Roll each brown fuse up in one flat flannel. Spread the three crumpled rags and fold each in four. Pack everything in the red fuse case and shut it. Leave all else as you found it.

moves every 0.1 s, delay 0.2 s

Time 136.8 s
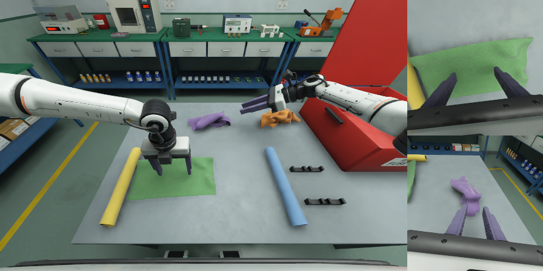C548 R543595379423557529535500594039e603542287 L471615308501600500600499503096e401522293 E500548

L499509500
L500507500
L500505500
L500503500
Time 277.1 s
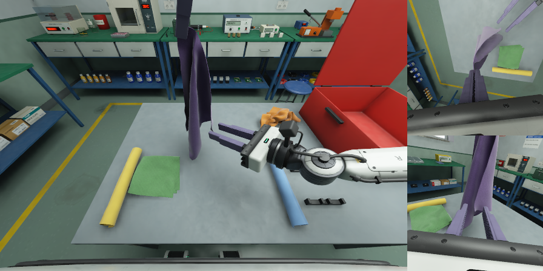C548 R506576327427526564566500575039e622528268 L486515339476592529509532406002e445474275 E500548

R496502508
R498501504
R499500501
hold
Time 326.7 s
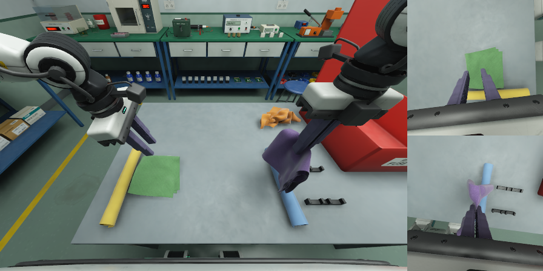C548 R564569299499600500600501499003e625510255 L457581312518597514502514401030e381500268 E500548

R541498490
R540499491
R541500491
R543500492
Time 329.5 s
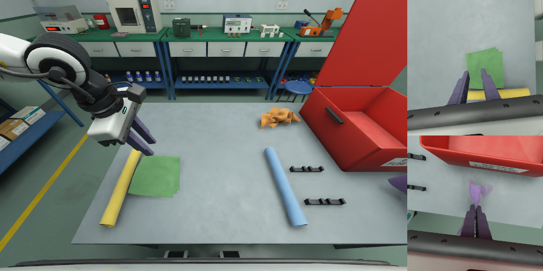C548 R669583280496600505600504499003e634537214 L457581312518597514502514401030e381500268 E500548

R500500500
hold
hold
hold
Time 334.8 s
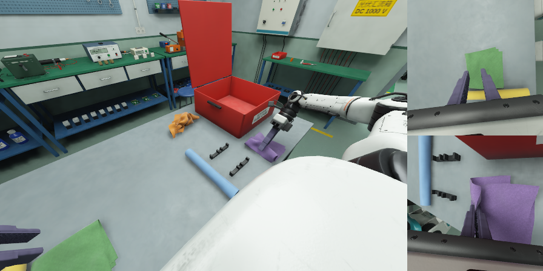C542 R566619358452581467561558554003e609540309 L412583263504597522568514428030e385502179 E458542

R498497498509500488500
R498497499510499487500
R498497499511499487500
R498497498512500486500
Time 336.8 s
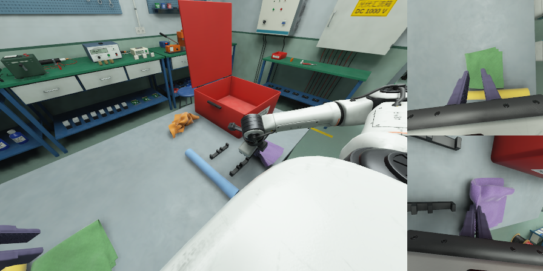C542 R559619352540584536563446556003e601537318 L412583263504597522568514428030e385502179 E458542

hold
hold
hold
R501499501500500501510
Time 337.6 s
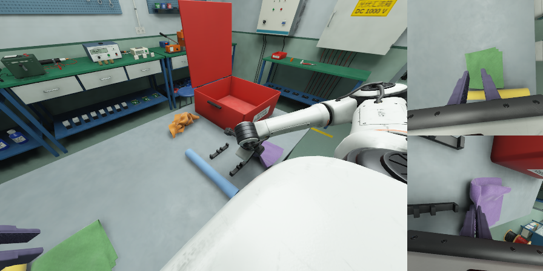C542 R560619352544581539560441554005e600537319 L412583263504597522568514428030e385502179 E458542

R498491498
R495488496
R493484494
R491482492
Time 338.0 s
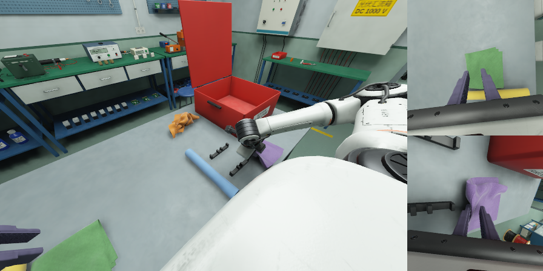C542 R560615352544581539560441553022e600536319 L412583263504597522568514428030e385502179 E458542

R490481491
R490482492
R490483492499500500504
R488484492499500501500
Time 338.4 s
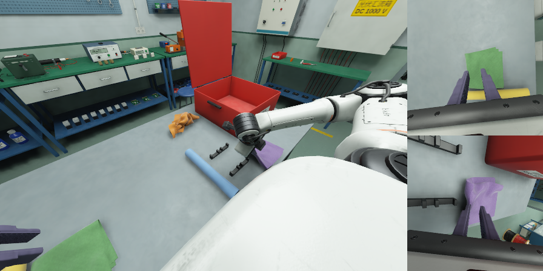C542 R555607348544581540560441554022e599536321 L412583263504597522568514428030e385502179 E458542

R485484493498500503508
R480484496496500505500
R475484499495500506504
R472484501494500508500
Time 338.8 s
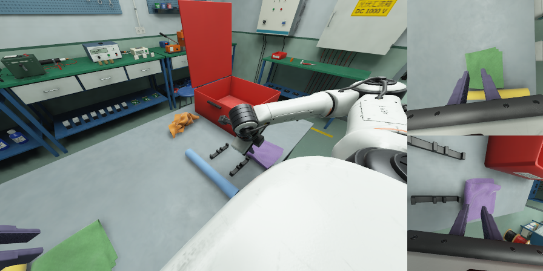C542 R549600345541583538562444555030e596535323 L412583263504597522568514428030e385502179 E458542

R469484502493499510504e492491505
R467484503493499511500e493489505
R467484504493499512504
R467485504493499512500
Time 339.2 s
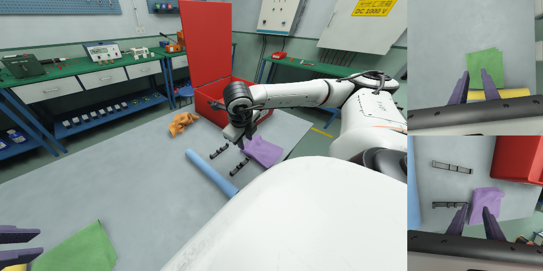C542 R536593346529591530568459560038e591531327 L412584263504597522568514428030e385502179 E458542

R468486504493499512504
R470487504493499511500
R473488504494500510504
R478490504495500508500
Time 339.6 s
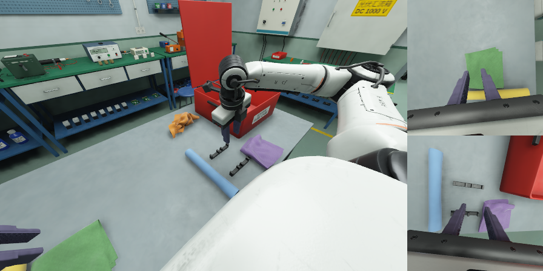C542 R522586348512597520573478565046e588528329 L412583263504597522568514428030e385502179 E458542

R484493503496500506500
R491496501
hold
R500500500500500501500
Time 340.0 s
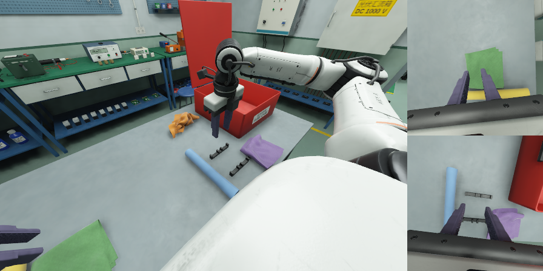C542 R513582349501599512575491566050e586527330 L412583263504597522568514428030e385502179 E458542

hold
hold
R491503506501500501500
R482505512502500503500
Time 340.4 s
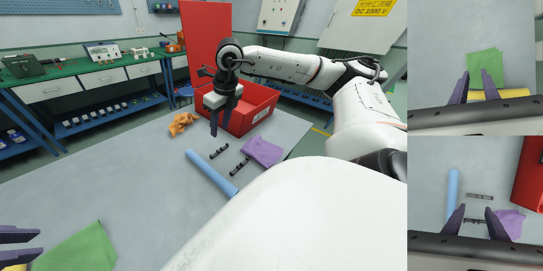C542 R513582349500599512575492566050e586527330 L412583263504597522568514428030e385502179 E458542

R476506516502499504500
R473507518502499505500
R470508520502500506500
R468508521503500506500e481496508
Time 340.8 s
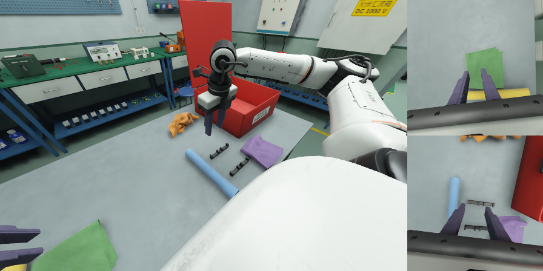C542 R505584354496599514575493566050e580527333 L412583263504597522568514428030e385502179 E458542

R467508521503500506500
R466508522503500507500
R466509522503500507500
R466508523503500507500
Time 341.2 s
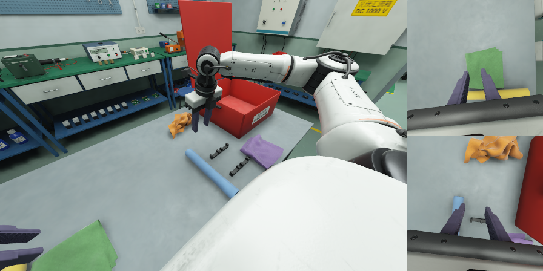C542 R491588364488598518575498566050e572527337 L412583263504597522568514428030e385502179 E458542

R467507521503499506500
R470507520503500506500
R472507519503500506500
R475506517503500505500
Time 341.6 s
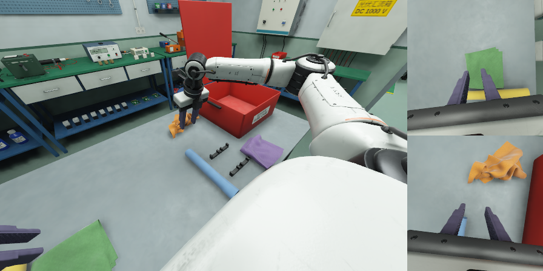C542 R476592373479596521575502566050e562528340 L412583263504597522568514428030e385502179 E458542

R479505514503500504500
R484503511502500504500
R491502506
hold
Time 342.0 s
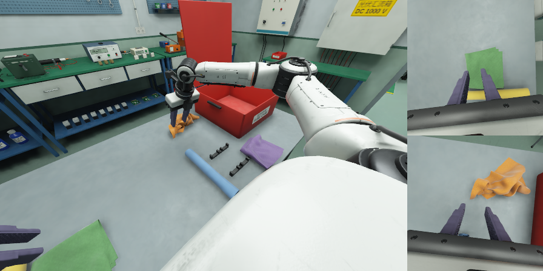C542 R466594380473593524575505566050e556530341 L412583263504597522568514428030e385502179 E458542

hold
hold
R498502498502504499497
R495504496504508497496
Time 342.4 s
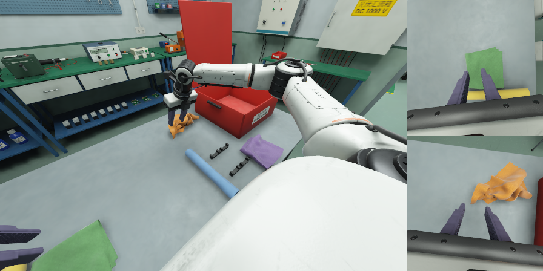C542 R465595381471593525575505566050e555530341 L412583263504597522568514428030e385502179 E458542

R493505495505509496500e484494501
R493506495505510497500
R493507494506511497500
R492507494507512497496
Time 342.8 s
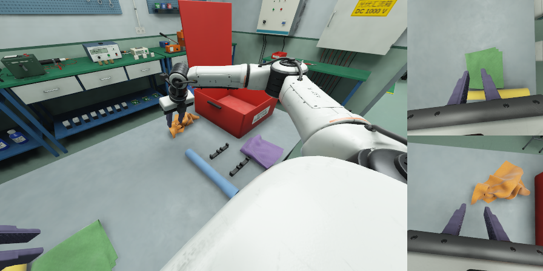C542 R463597380478592533582499558046e549529341 L412584263504597522568514428030e385502179 E458542

R492507494508512497500
R492508493508512497500
R492508494508512498500
R493508495509512499496
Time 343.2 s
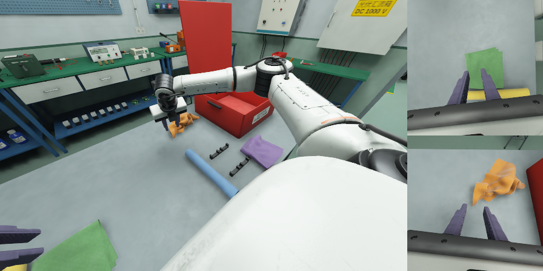C542 R459600377489588546590489541042e539529341 L412584263504597522568514428030e385502179 E458542

R493508495510512499500
R494507496510512499500
R496507498509511500500
R498507499508510501496
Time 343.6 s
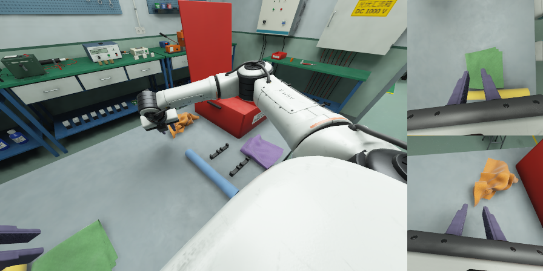C542 R456603375501581558596483522038e527532339 L412584263504597522568514428030e385502179 E458542

R499507500508509501500
R499507500509509501500
R499507501510509501500
R500507502510509501500
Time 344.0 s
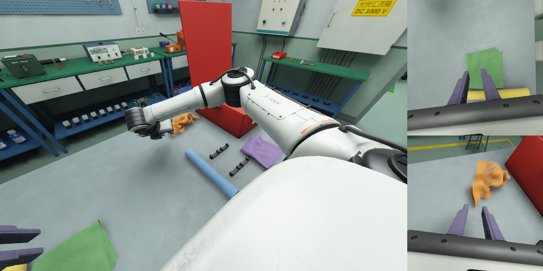C542 R455606374510573568598483505034e518535337 L412584263504597522568514428030e385502179 E458542

R500507502509509502500
R500507502509508503497
R500507502510508502500
R500507502510508502496
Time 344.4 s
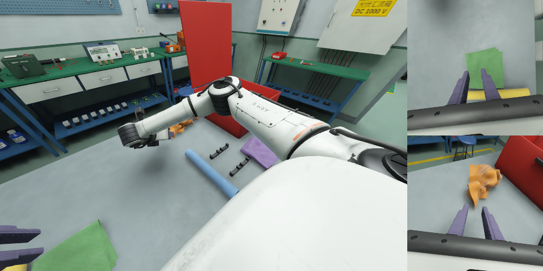C542 R455610375518563576598486488034e511540333 L412584263504597522568514428030e385502179 E458542

R500507502510506503500
R501506503509505503500
R500505503508505503500
R500505502508505503500
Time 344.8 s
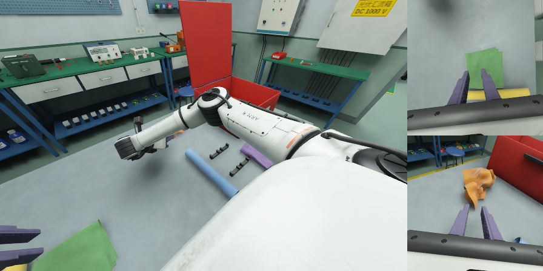C542 R455613376525552582597492476030e505546329 L412584263504597522568514428030e385502179 E458542

R500504501507504502500
R500504500505502502497
R499502500503501501500
hold
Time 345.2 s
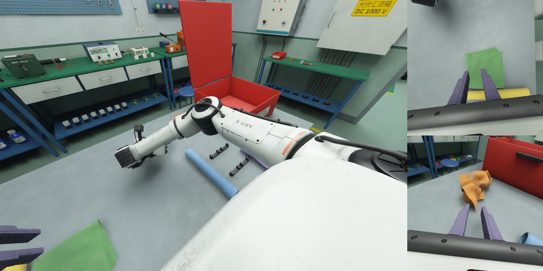C542 R455615377529544585595499469030e502550326 L412584263504597522568514428030e385502179 E458542

R500500500
hold
hold
hold
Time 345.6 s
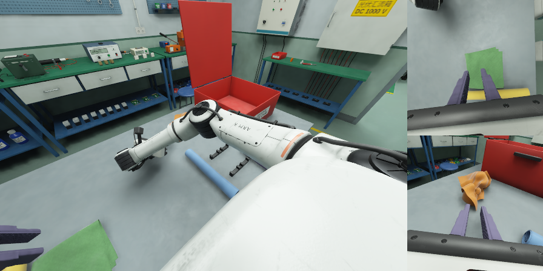C542 R455615377529542586595500468027e501551325 L412584263504597522568514428030e385502179 E458542

R501502504
R503504508
R504505510
R504505511
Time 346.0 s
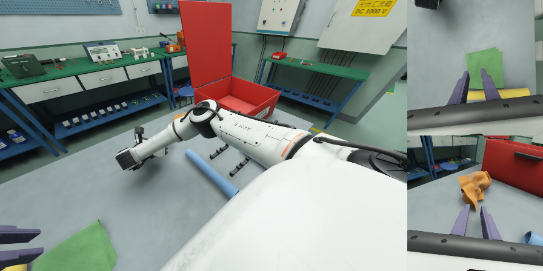C542 R455616379529542586595500468027e502551326 L412584263504597522568514428030e385502179 E458542

R504506512
R504506512
R504505511
R503505509
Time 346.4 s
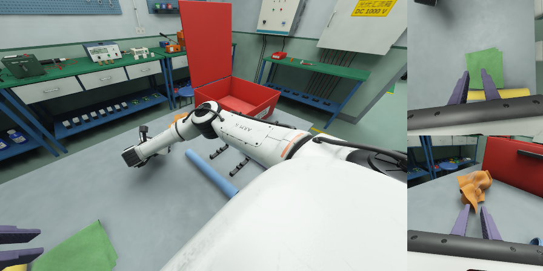C542 R457618384529542586595500468027e503552326 L412584263504597522568514428030e385502179 E458542

R503504507
R502502505
R501501502
hold
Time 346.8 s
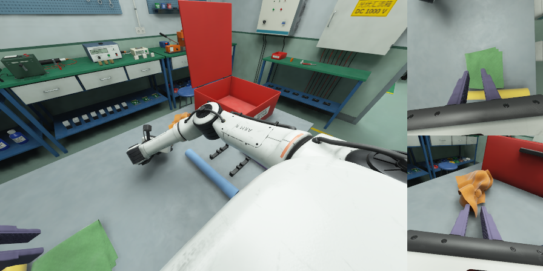C542 R459620387529542586595500468027e504553326 L412584263504597522568514428030e385502179 E458542

hold
hold
R500500500500500500494
hold
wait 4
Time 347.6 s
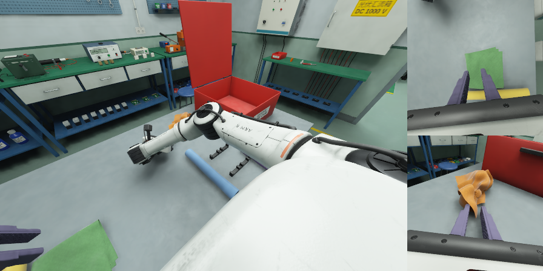C542 R459620387529542586595500468021e504553326 L412584263504597522568514428030e385502179 E458542

R500500500500500500493
R501500499
R501500499500500500493
R501500500
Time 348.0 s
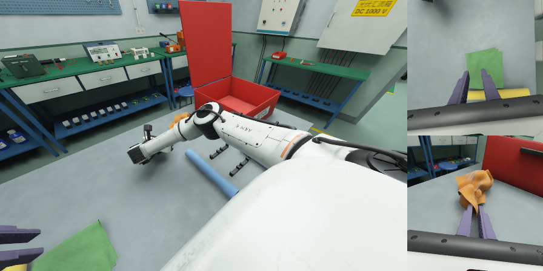C542 R459620387529542586595500468014e504553327 L412584263504597522568514428030e385502179 E458542

R501500500500500500503
hold
hold
R500500500500500500495
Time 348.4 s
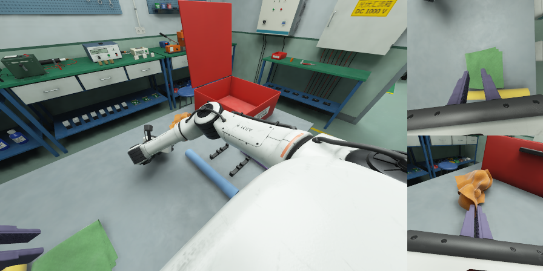C542 R459620387529542586595500468005e504553327 L412584263504597522568514428030e385502179 E458542

hold
hold
hold
hold
hold
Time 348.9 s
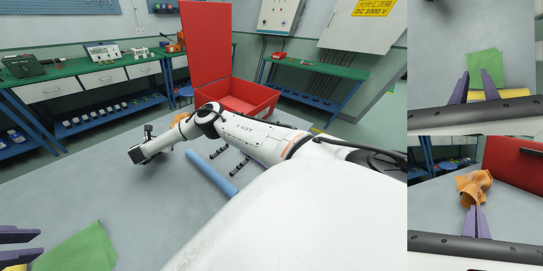C542 R459620387529542586595500468002e504553327 L412584263504597522568514428030e385502179 E458542

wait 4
R500495499498499500500
R500489498496499501500e506484508
R500485497494498501500
R500484496493498501500
R500483497493498501500
